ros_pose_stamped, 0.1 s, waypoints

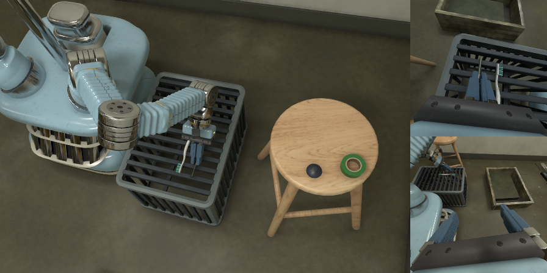R 438 -18 641, 6 76 -65, 98 9 19, 94. L 191 553 323, 67 0 -75, 0 -100 0, 7. Camera 568 849 1441, -37 -23 -90, -28 95 -13
right_pose: {position: {x: 0.4385, y: -0.0179, z: 0.6415}, orientation: {x: -0.584, y: -0.696, z: -0.340, w: 0.245}}
right_gripper: {position: 0.0940}
left_pose: {position: {x: 0.1906, y: 0.5534, z: 0.3230}, orientation: {x: 0.934, y: 0.000, z: 0.356, w: 0.001}}
left_gripper: {position: 0.0070}

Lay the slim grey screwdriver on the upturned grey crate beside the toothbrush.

right_pose: {position: {x: 0.4386, y: -0.0188, z: 0.6412}, orientation: {x: -0.584, y: -0.696, z: -0.340, w: 0.245}}
left_pose: {position: {x: 0.1904, y: 0.5534, z: 0.3198}, orientation: {x: 0.935, y: 0.001, z: 0.355, w: 0.000}}
left_gripper: {position: 0.0000}
